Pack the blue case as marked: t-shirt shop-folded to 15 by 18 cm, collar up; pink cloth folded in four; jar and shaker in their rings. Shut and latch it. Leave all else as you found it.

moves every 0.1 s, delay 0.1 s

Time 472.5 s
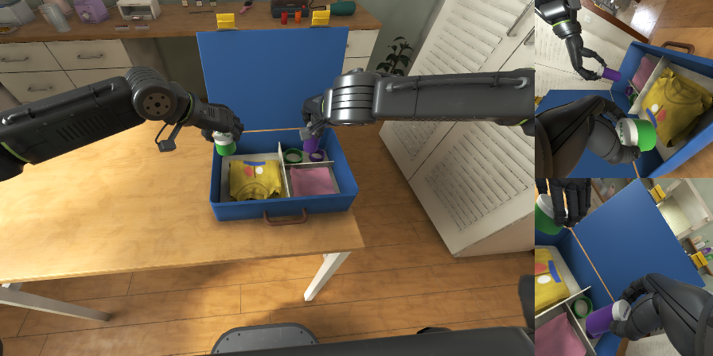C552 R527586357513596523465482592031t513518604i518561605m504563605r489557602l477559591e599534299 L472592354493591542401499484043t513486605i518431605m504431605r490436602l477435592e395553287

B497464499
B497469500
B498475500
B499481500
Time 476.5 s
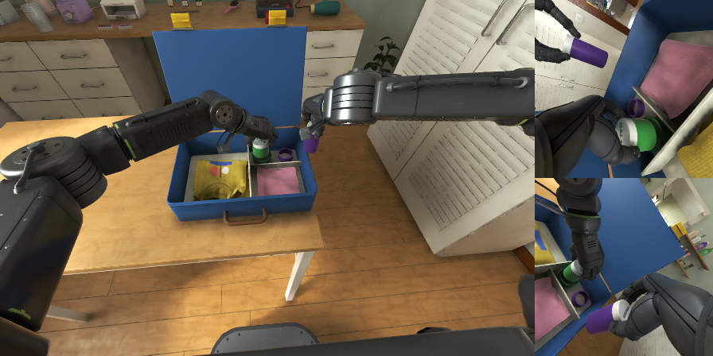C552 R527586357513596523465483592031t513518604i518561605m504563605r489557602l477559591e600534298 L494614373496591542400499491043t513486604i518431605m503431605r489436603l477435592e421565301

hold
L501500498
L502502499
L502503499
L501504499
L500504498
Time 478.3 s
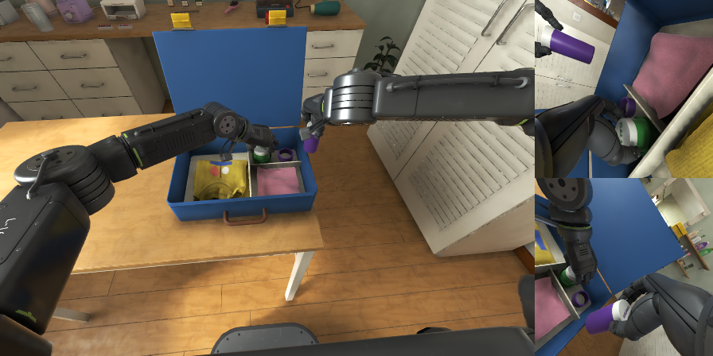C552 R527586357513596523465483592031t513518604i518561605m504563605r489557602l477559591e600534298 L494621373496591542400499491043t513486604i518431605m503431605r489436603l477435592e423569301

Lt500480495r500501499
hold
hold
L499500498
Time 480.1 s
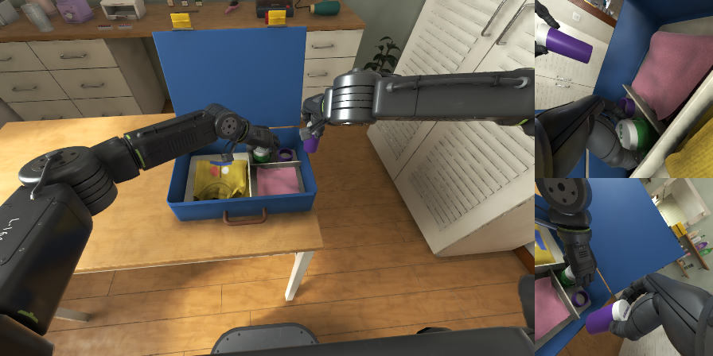C552 R527586357513596523465483592031t513518604i518561605m504563605r489557602l477559591e600534299 L495622373496591542400499491055t513494604i518426605m503426605r489425602l477424591e424569301

Lt500504500
Lt500504500
Lt501505500
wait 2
L499497499
L498494498t501506499l500499500
L498489498
L498484498t500503500
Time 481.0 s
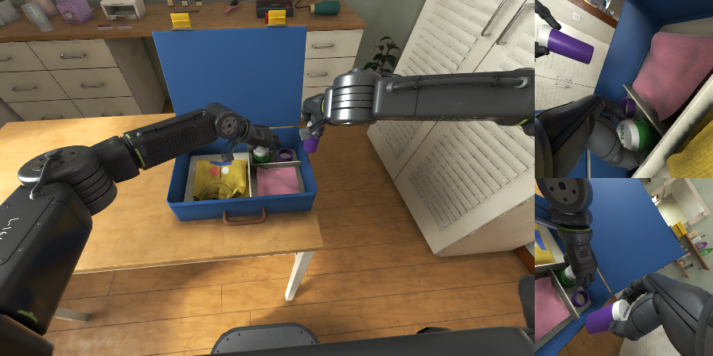C552 R527586357513596523465483592031t513518604i518561605m504563605r489557602l477559591e600534298 L495621373496591542400499491056t513494605i518426605m503426605r489425602l477424591e424569301

L498478497t499503500
L499475495r500501500l500501500e495486501
L497471492t500493500i500502500m500502500e491483500
L494471489t500498500r500502500l500501500e487483498
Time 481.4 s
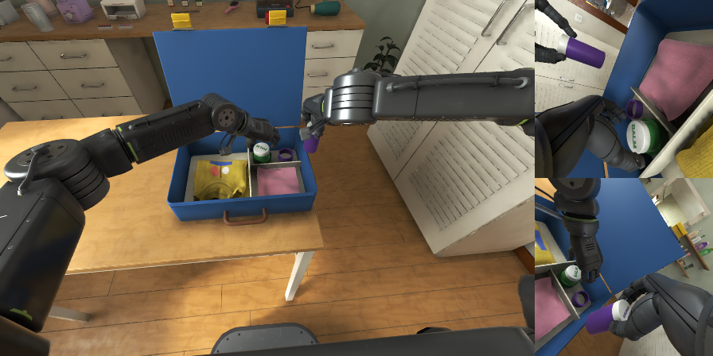C552 R527586357513596523465483592031t513518604i518561605m504563605r489557602l477559591e600534298 L495614373496591542400499491059t513497605i518426605m503426605r489426602l477426592e422566301

L490472486t500498500
L488476485t500492500i500505500m500504500r500502500l500499499
L486480485499499499500t500499500i500501500m500500501r500502500l499499499
L485484485498498499500t500492500i500504500m500502500r500503500l499500499
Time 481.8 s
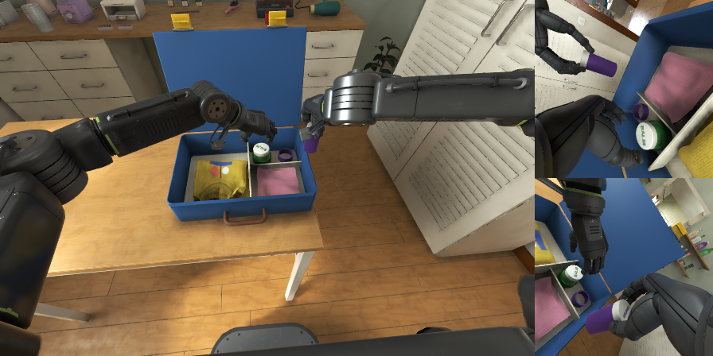C552 R527586357513596523464483592031t513518604i518561605m504563605r489557602l477559591e600534299 L492605369496590542400499491048t513491605i518430605m503429605r489428602l478429593e416561300

L485486485497497499500t499500500i500501500m500502500l499497499
L483487484497497500500t500495500i500503500r500503500l499500499
L482488484497497500500t500501500i500501500m500502500l499496498
L480489483497497500500t500496500i500502500r500503500l500501498
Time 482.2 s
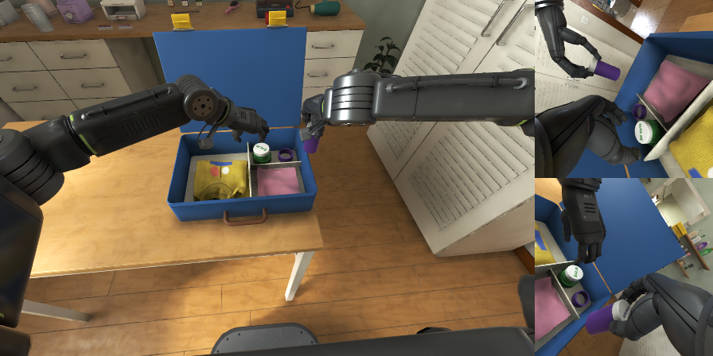C552 R527586357513596523465483592031t513518604i518561605m504563605r489557602l477559591e600534299 L486601364495592540401500488043t513487605i518432606m503431605r489431602l477432593e410558297

R498499500 L479490483497497500500t500489498i500506499m500503499
R495499503 L477491483497497500500t500499500i500503500m500504500r500503500l500499499
R491499506 L476491483497497499500t500497499i500503500m500503500l499501499
R488500510 L474492483497496499500t500503500i500500501r500503500l500503500e478492484
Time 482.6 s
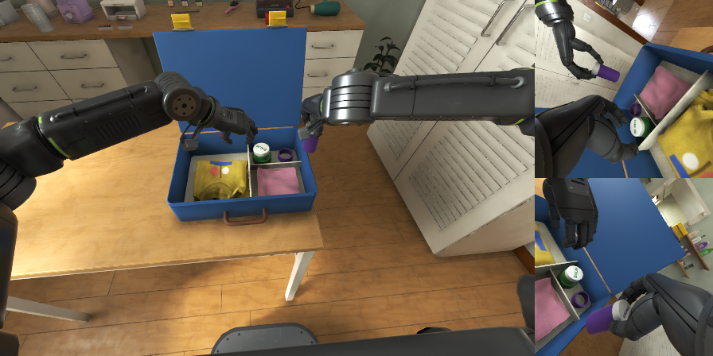C552 R526586357513596523465483592031t513518604i518561605m504563605r489557602l477559591e599534299 L479597358494593537401500484034t513482604i518436605m504434605r489434602l477431592e403556293

R484501513 L472492482497496500500t500502500m500502500e479493483
R483502515 L471494481497496500500t500501501i500501500r500502500l500502500e478495481
R482502515 L470494481497497500500t500498500i500503499m500501500l500502500e478498479
R483504515501499500500 L471496482497497500500t501491499i500506499m500501500r500502500l500502500e479500479
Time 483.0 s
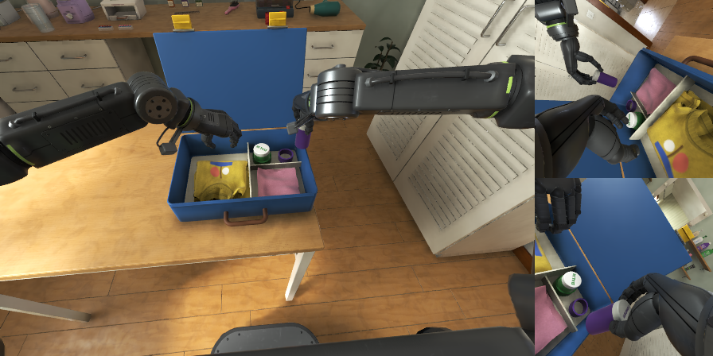C552 R521587362513596523464483592031t513518604i518561605m504563605r489557602l477559591e594534303 L470595352493594534402500480034t513484604i517437606m504436605r489437602l477435592e395554287

R485504514 L473496484t500499500i500501500m500500501e481497480
R487506514 L477498486498498500500t500495499i500503500m500502500l500501500
R490506513 L483499489498498500500t499503500i500499500m500503500r500501500l500501500
R493507512t500513497i500492498m500494498 L488499492i500499500
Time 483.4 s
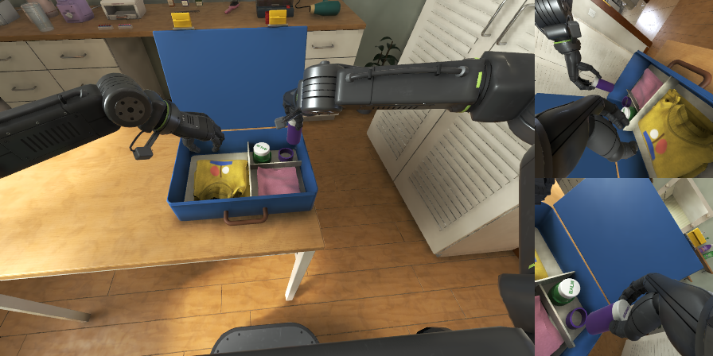C552 R516588367513596524464483592031t513518604i518561605m504563605r489557602l477559591e589534306 L461594347492595531403500477027t513479604i517441605m504438605r489438602l477437592e389553279

R495508512 Lt500503501m500501500
R497511511
R498515510t501514497
R499518509
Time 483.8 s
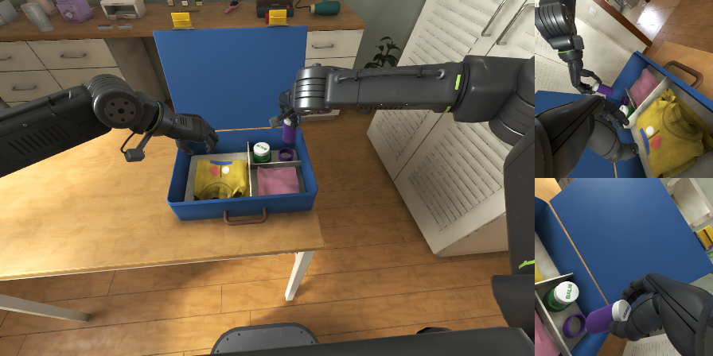C552 R514591372513596524464482592032t513518605i518561605m503563605r489557602l477559591e585536309 L459594346492595530403499476030t513482605i517440605m504439605r489439602l477437592e387553277

R498520508e491510506
R498521507e493511505
R499522505t501515497e492510505
R500522503t501514497m501495499
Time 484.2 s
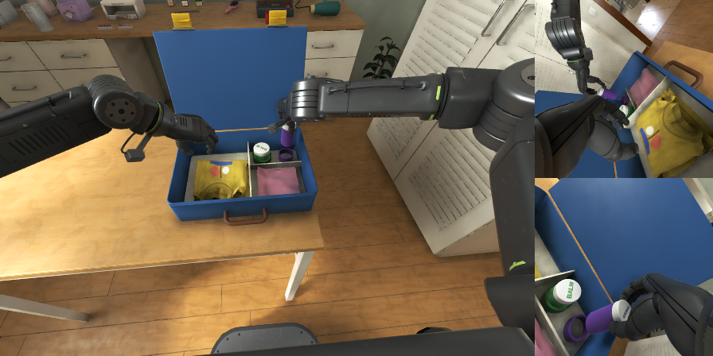C552 R513599375513596524464482592032t513518605i518561605m503563605r489557602l477559591e583540310 L459594346492595530403499476030t513482605i517440605m504439605r489439602l477437592e387553277

R500519502
R501516501
R501512500
R501508499
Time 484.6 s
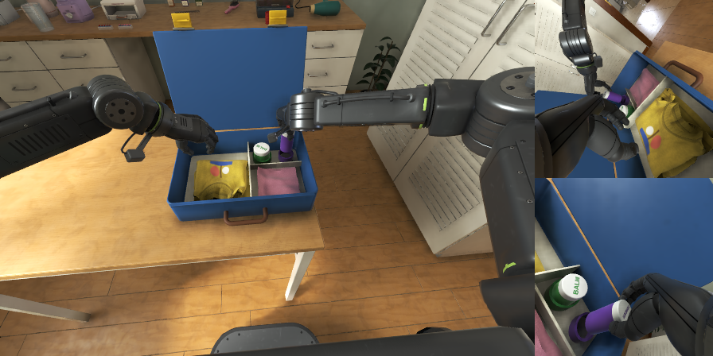C552 R513605376513596524464482592032t513518605i518561605m504563605r489557602l477559591e581544311 L459594346492595530403499476030t513482605i517440605m504439605r489439602l477437592e387553277

hold
hold
R500500499
hold
hold
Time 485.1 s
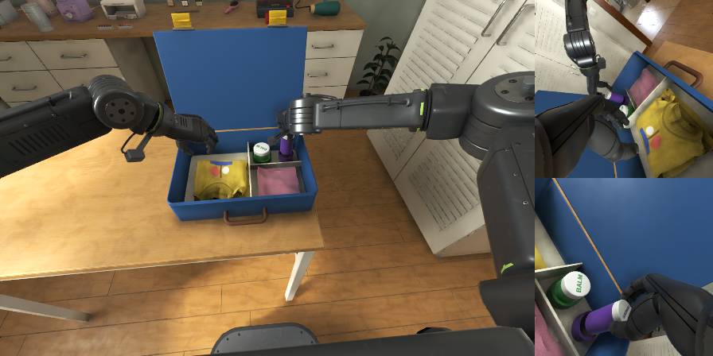C552 R513607376513596524464482591032t513518605i518561605m504563605r489557602l477559591e581545311 L459594346492595530403499476030t513482605i517440605m504439605r489439602l477437592e387553277

R501499499
hold
hold
R502499499 L501500499
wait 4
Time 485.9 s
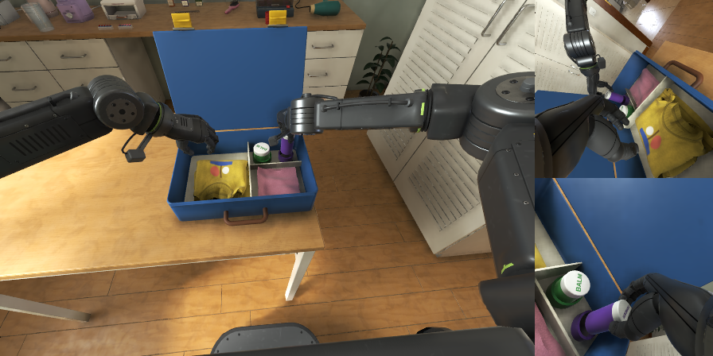C552 R514607376513596524464482591032t513518605i518561605m504563605r489557602l477559591e581545311 L459594346492595530403499476030t513482605i517440605m504439605r489439602l477437592e387553277

R500500498
R499501498
R499503498
R500504498
R500504499
R501505499
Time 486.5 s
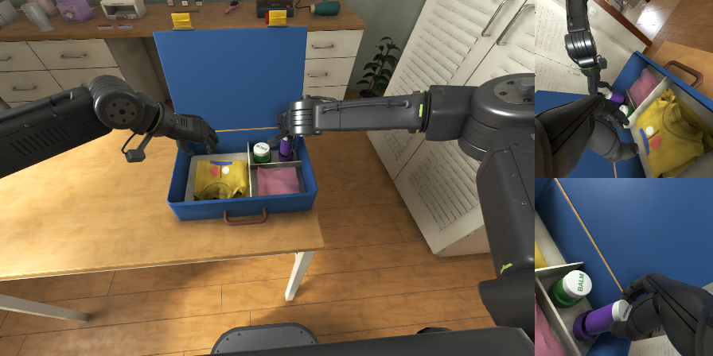C552 R513608376513596524464482591032t513518605i518561605m504563605r489557602l477559591e581546312 L459594346492595530403499476030t513482605i517440605m504439605r489439602l477437592e387553277

R500506499
R501506498
R500506499
R501506499
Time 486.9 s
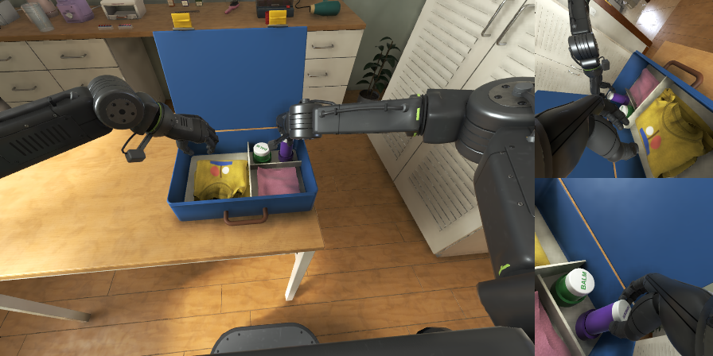C552 R513610375513596524464482591032t513518605i518561605m504563605r489557602l477559591e581547312 L459594346492595530403499476030t513482605i517440605m504439605r489439602l477437592e387553277

R501506499
R501506499t502514497i499492499m500495499
R500506499
R500506499
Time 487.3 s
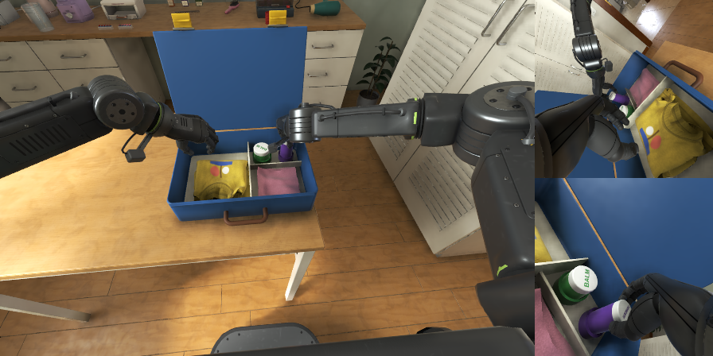C552 R513612376513596524464482591032t513518605i518561605m504563605r489557602l477559591e581548312 L459594346492595530403499476030t513482605i517440605m504439605r489439602l477437592e387553277

R500504499
R500503499
R500502499
hold
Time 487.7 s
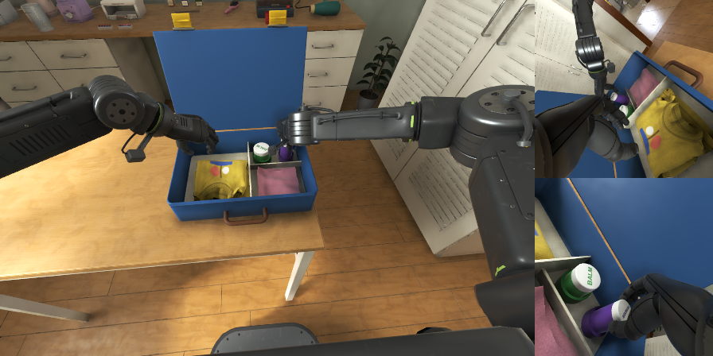C552 R513614376513596524464482591032t514518605i518561605m504563605r489557602l477559591e581550312 L459594346492595530403499476030t513482605i517440605m504439605r489439602l477437592e387553277

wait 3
Rt500507499i500496499m500497499
R501499498t500499500i500499500m500499500
Ri500501500m500501500r500501500l500501500
Rt500499500i500502500m500502500r500502500l500502500
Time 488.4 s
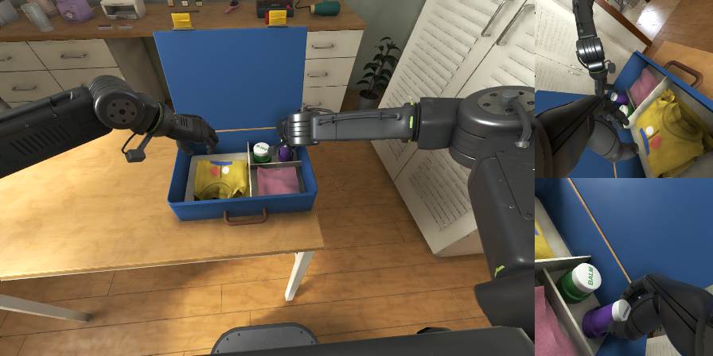C552 R513615376513596524464482591033t513517605i518562605m504563605r489557602l477559591e580550312 L459594346492595530403499476030t513482605i517440605m504439605r489439602l477437592e387553277

Rt500499500
Rt501500500
R500499498t500497500i500503500m500503500r500503500l500504500
R500499497r500503500l500503500
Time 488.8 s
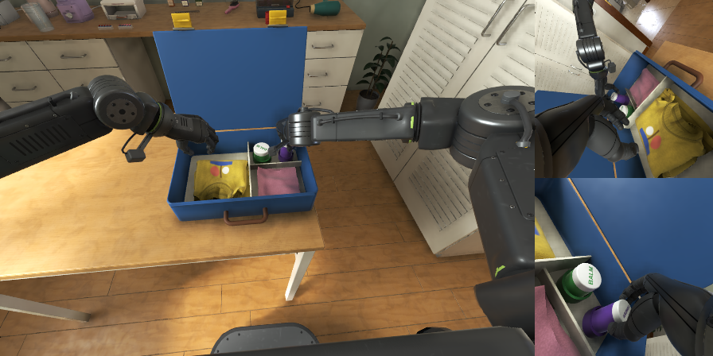C552 R513615375513596524464482591036t514516605i518564605m504565605r489559602l477560591e581550312 L459594346492595530403499476030t513482605i517440605m504439605r489439602l477437592e387553277

R501499497t499494500i500504500m500505500r500510500l500509500
R501499497m500503500
Rt499497500
Rm500499500
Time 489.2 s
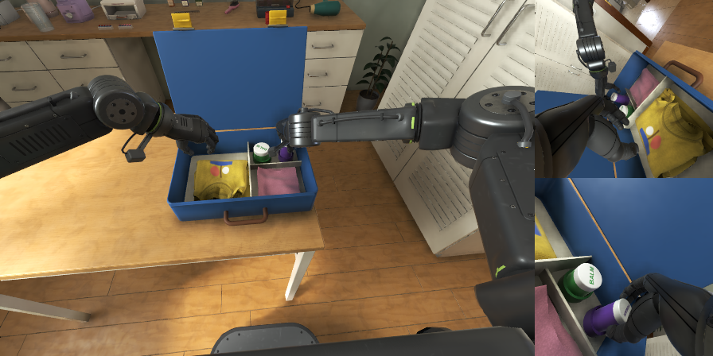C552 R513615375513596524464482591046t513511605i518568605m504570605r489567602l477569592e581550312 L459594346492595530403499476030t513482605i517440605m504439605r489439602l477437592e387553277

R501497499
R501494499l499501500
R501488498
R500483498e501487499
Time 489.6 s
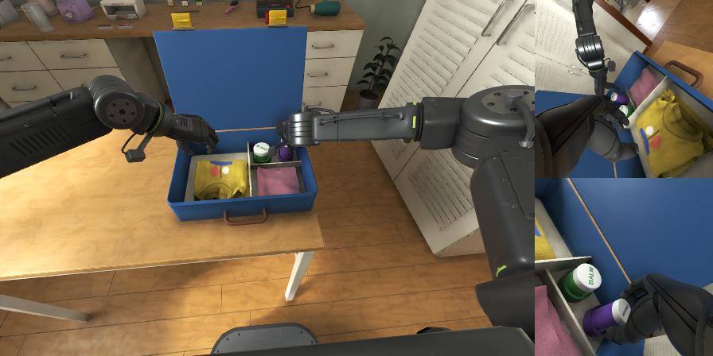C552 R514614375513596524464482591047t513509605i518568605m504569605r489569602l477571591e581550312 L459594346492595530403499476030t513482605i517440605m504439605r489439602l477437592e387553277

R500480498
R500480497
R501480497501499501500
R501480495501499502500
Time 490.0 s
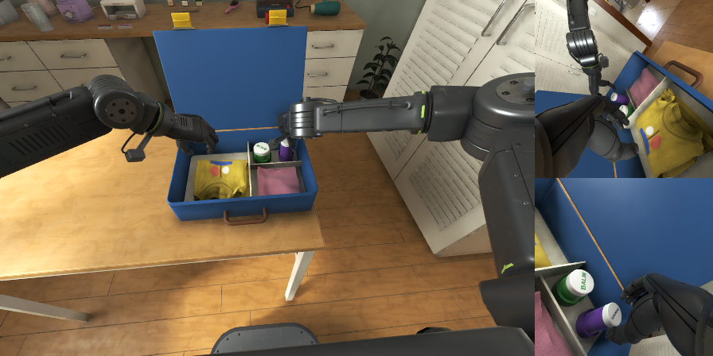C552 R514607374513596524464482591047t513509605i518568605m504569605r489569602l477571591e582545311 L459594346492595530403499476030t513482605i517440605m504439605r489439602l477437592e387553277

R501480493502499503500
R502480491502500503500
R502481490503500503500
R502482489
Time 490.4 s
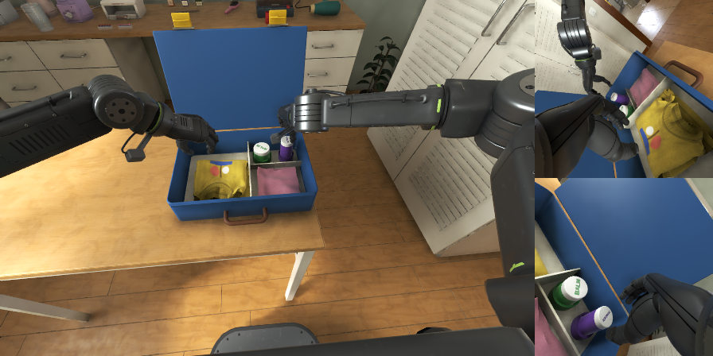C552 R514601372510596526464479591047t513509605i518568605m504569605r489569602l477571591e585543310 L459594346492595530403499476030t513482605i517440605m504439605r489439602l477437592e387553277

R502486490502500502500
R501489492
R501493495501500501500
hold
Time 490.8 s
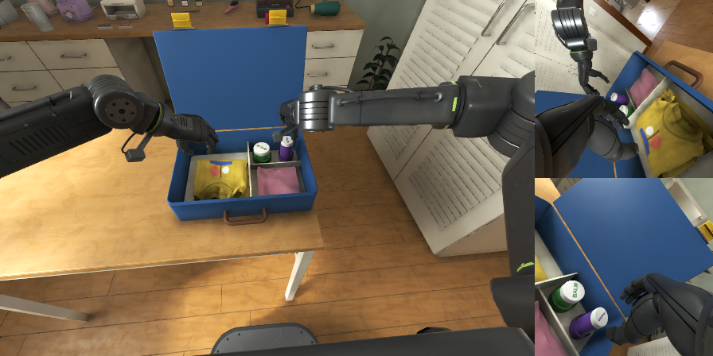C552 R514596369508596529464476590047t513509605i518568605m504569605r489569602l477571591e588541308 L459594346492595530403499476030t513482605i517440605m504439605r489439602l477437592e387553277

hold
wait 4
R499500499
hold
hold
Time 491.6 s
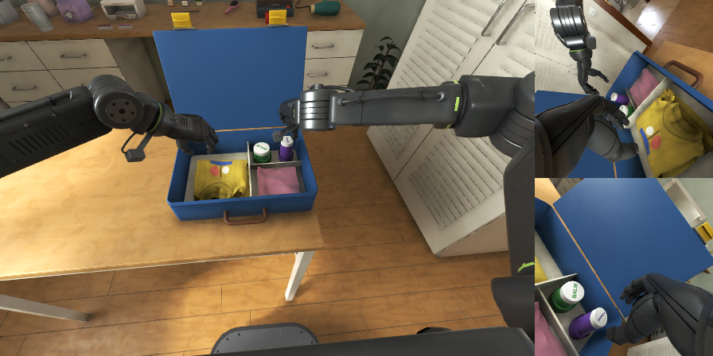C552 R514596369508595529464476590047t513509605i518568605m504569605r489569602l477571591e588541308 L459594346492595530403499476030t513482605i517440605m504439605r489439602l477437592e387553277

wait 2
R500497499 L499499498
R498495500500500501500 L497498496499499499500m500501500l500501500
R496492501 L493497493
R494489501501500502500t500501500m500499500e494492502 L489496490498498499500t500499500m499500500r500501500l500501500
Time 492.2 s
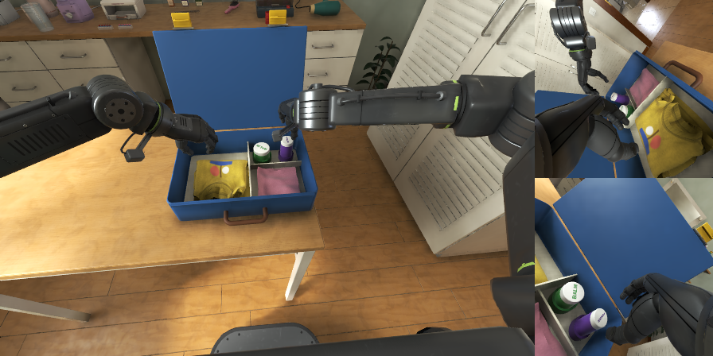C552 R514595369507596529464476590047t513509605i518568605m504569605r489569602l477571591e588541308 L459594345492595530403499476029t513482605i517440605m504439605r489439602l477437592e386553277

R491484502e494491502 L484496487497497499500i500501500m500501500
R489481503501500502500i499499500r500499500l500499500e491490503 L481496484496496499500t500498500i500502500r500502500l500501500
R486477504501499503500i499500500 L479496483496496499500t500495499
R485474505501499503500 L478496482496496499500t500499500m500501500l500502500
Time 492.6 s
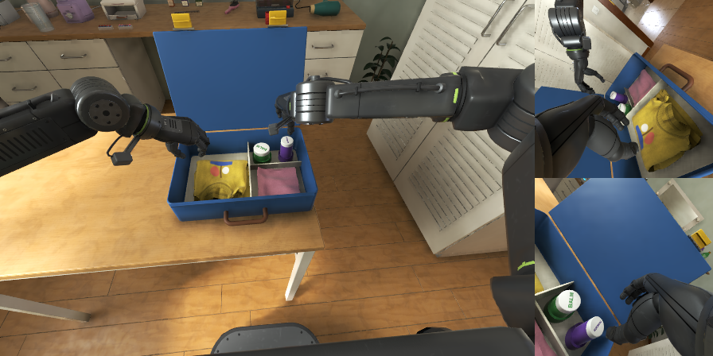C552 R511591370505595529465474590046t513510605i518568605m504568605r489569602l477571591e586539309 L454593342492596527404500473027t513481605i517441605m503441605r489440602l477438592e383552272

R484472506501500503500t500501500i500499500m500499500 L478496482496496499500t500496499i500502500r500501500
R484471506501500504500i501500500m499500500r500499500l500499500 L478497481496496499500t500501500m500502500r500501500
R484471507502500504500t500505500i500497500m500499500 L478497481496496499500t500496500i500502500m500501500r500501500l500501500
R484472507502500504500t500502500i500499500m500499500 L478498481495495499500t500500501i500501500m500502500r500501500l500501500
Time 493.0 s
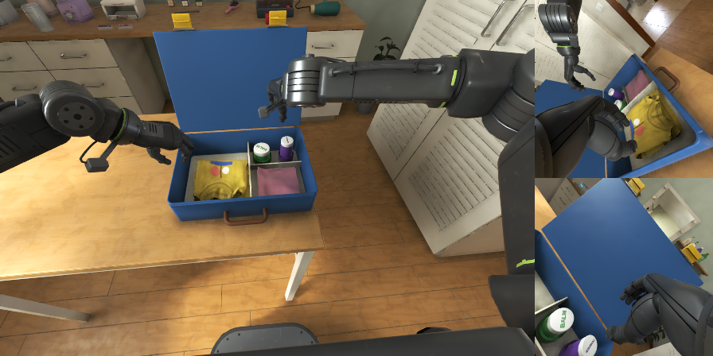C552 R505582373502595530465472590045t513511605i518568605m503568605r489568602l477570591e583535310 L446592336493597522405500468022t513477604i517443605m503442605r489442602l477440592e379552264

R484472508502500503500t500504500i500498500m500498500 L479498481495495499500t500497500i500502500m500501500r500501500l500501500
R485472508501500503500t500499500i500501500m500499500e487489502 L479499481495495498500t500501500i500501500m500502500r500502500l500502500
R484471508501499503500e485488502 L479499481495495498500m500501500r500501500l500501500
R484470508502499504500i500501500r500499500l500499500e485488502 L478500481495494498500t499500500m500499500r500501500l500501500
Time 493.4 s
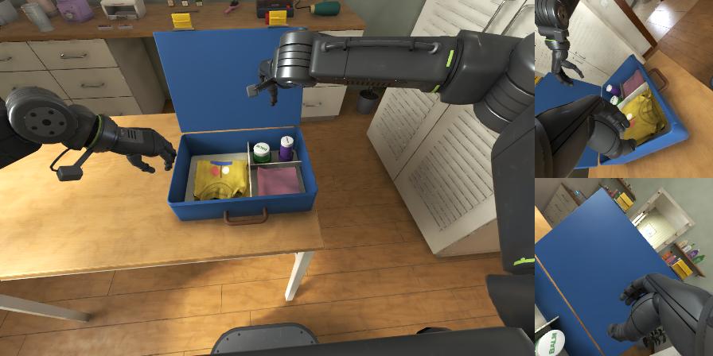C552 R500573375498595532466470589040t513514605i518566605m503566605r489567602l477569591e578532311 L439592329493598517407500463019t513476604i517445605m503444605r489443602l477441592e376552256

R483469509502499504500i500499500 L479500481495493498500m500501500r500501500l500501500
R484469509502500504500i500499500 L479501481495493498500t499500500m500499500
R484470510502500504500 L479501481494493497500t501496499i500502500m500502500r500501500l500501500
R484470510502500504500 L479502481494493497500t500499500m500502500r500501500l500502500
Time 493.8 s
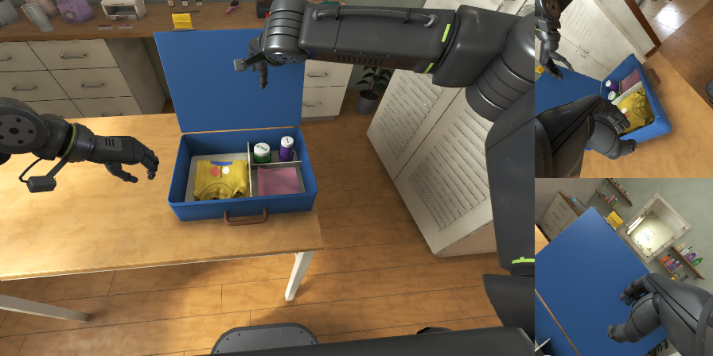C552 R494563379494594533467467588041t513512605i518566605m503566605r489567602l477569591e573528311 L432592323495599511410500456019t512476604i517445605m503444605r489444602l477443592e373551247

R485471512 L480503481494493497500t501497500m500501500r500501500
R486473513501499503500t500501500l500499500 L481503481495494498500t500500501m500502500r500501500
R489476515502499504500m500499500 L483503483496494498500t500497500i500502500m500501500r500501500
R491480516 L485502485496495499500t500501500i501500500
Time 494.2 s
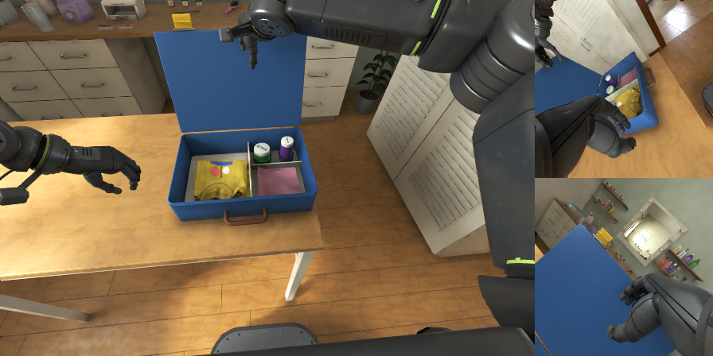C552 R488554383491594534468465588041t513512605i518566605m503566605r489567602l477568591e567526312 L425593316498600504414501449015t513474604i517447605m504446605r489445602l477444592e372551238

R491483521502500503500 L489502489497496499500i501500500
R492485526 L493501492i500499500
R493488529e468501504
R494492530t500502500i500497500m500498500r500497500l500498500e467503503 L499500497499499500500
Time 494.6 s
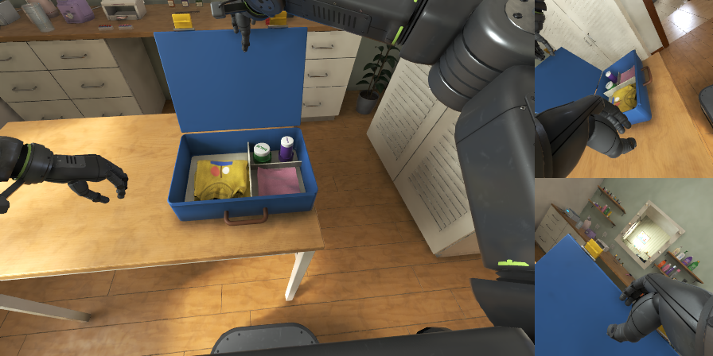C552 R484548390488593535468463587040t513513605i518566605m503566605r489567602l477568591e560526313 L420594312499600501417500445015t513474604i518447605m504446605r490446602l477444592e371550233

R496502526t500504500i500498500m500499500
R498511519t500502500i500498500m500498500r500498500l500497500 L501499499
R500516511t500502500i500499500r500498500
R501516504t500506499i500496500m500497500r500497500l500497500
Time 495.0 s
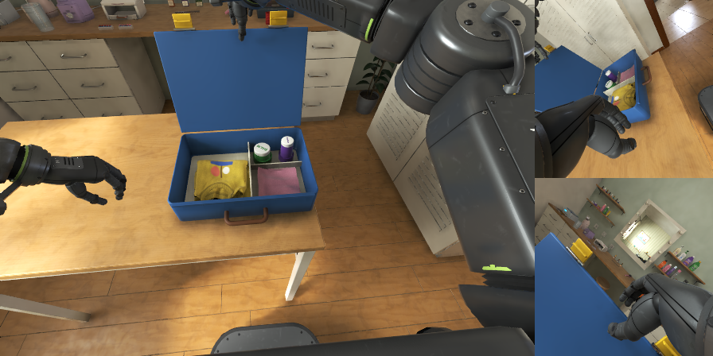C552 R482547399487593535469463587036t513516605i518564605m503564605r489564602l477566591e552527314 L420594312500600500417500444016t513475604i518447605m504446605r490446602l477444592e372550232

R502512499t500501500i500499500m500499500
R502509497500500500500t500505499i500497500m500498500r500498500
R502505496t500499500m500498500
Rt500503500
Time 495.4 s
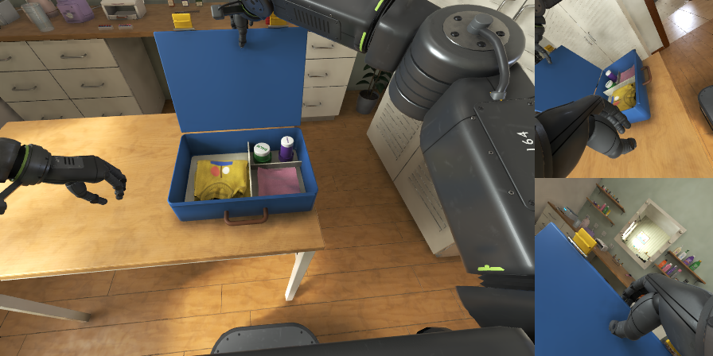C552 R482552401487593536469462587030t513519604i518562605m503562605r489561602l477563591e552530314 L420594312500600500417500444016t513475604i518447605m504446605r490446602l477444592e372550232

R502501497t500499500
Rt500499500
hold
hold
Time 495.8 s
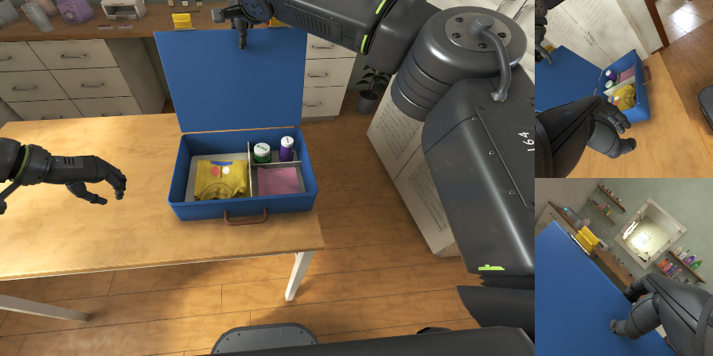C552 R482553400487593535469463587028t513520604i517560605m504560605r489561602l477563591e552530314 L420594312500600500417500444016t513475604i518447605m504446605r490446602l477444592e372550232

R501499499
hold
R501499497t500502500i500499500m500499500r500499500l500499500
R502498494t500507499i500496499m500498499
R502497492501500500500t500501500i500499500m500499500r500498500l500497500
R502497490501499500500t500505499i500497500m500498500
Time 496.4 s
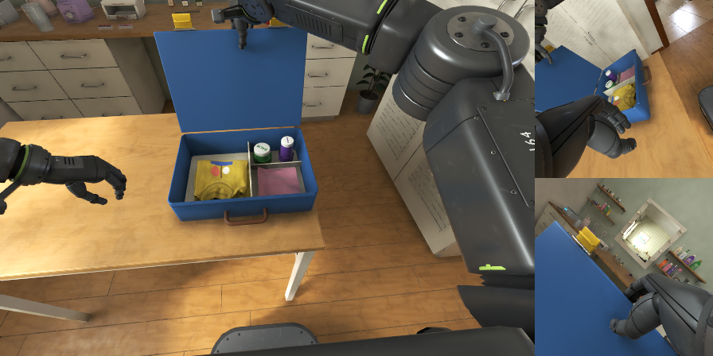C552 R482553399487593535469462587023t513522604i517558605m504559605r489560602l477562591e553530314 L420594312500600500417500444016t513475604i518447605m504446605r490446602l477444592e372550232

R502497488501499501500t501508498i500495499m500497500r500494500l500494500
R502497487t501514496i500491498m500496499
R503497486501499501500t501512497m500497499
R503497485t499492503i500502501m500501501r500502500l500502500
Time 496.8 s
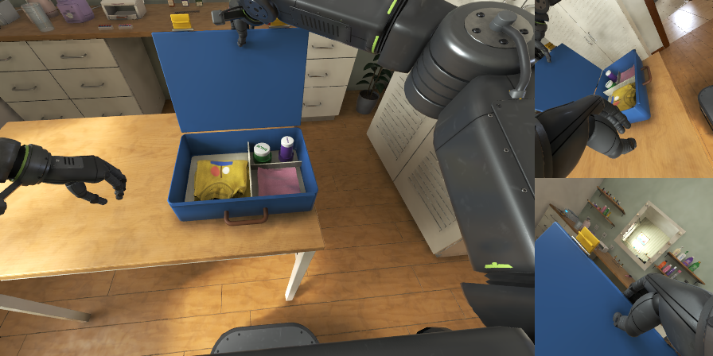C552 R482552396486592536468461586011t514532602i518554604m504556604r489554602l477556591e556529314 L420594312500600500417500444016t513475604i518447605m504446605r490446602l477444592e372550232

R503498484501499500500t499488503i500503501e511494497
R503498483501499500500t499487503i500503501
R503498482501498500500t500495501
R503498481501498501500t499500500
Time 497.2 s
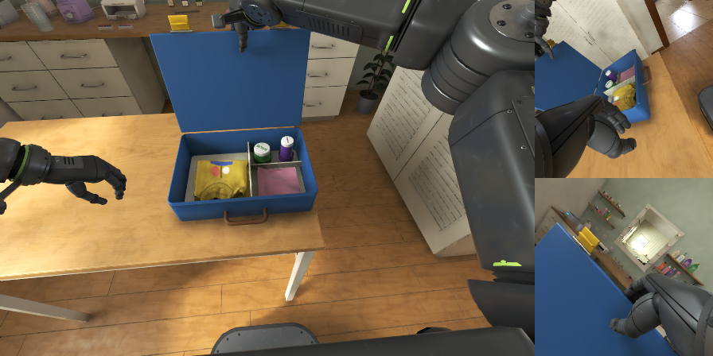C552 R483551391486592538467460586025t513520605i518559606m504557606r489557602l477558591e560527313 L420594312500600500417500444016t513475604i518447605m504446605r490446602l477444592e372550232

R503498480501498501500t500502500i500498500
R503499479501498501500
R503500479t500501500
R503500478502499501500i500498500
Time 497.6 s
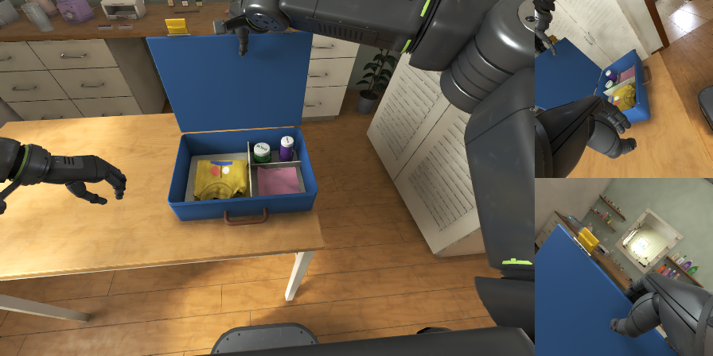C552 R484551385484591539466458584023t512522605i518558606m504557606r489557602l477558591e565526312 L420594312500600500417500444016t513475604i518447605m504446605r490446602l477444592e372550232

R503501478502499501500i500497499
R504502477502498501500
R503503476e513498496
R504503476502498501500e513498496
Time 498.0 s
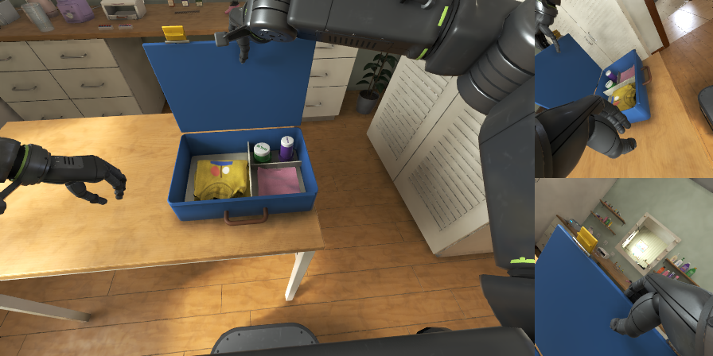C552 R484552378483590541465456583022t512522605i518556605m504557606r489557602l477558591e570526311 L420594312500600500417500444016t513475604i518447605m504446605r490446602l477444592e372550232

R503504475503498501500
R504505475503498501500
R504506475503498501500
R504507475503498502500
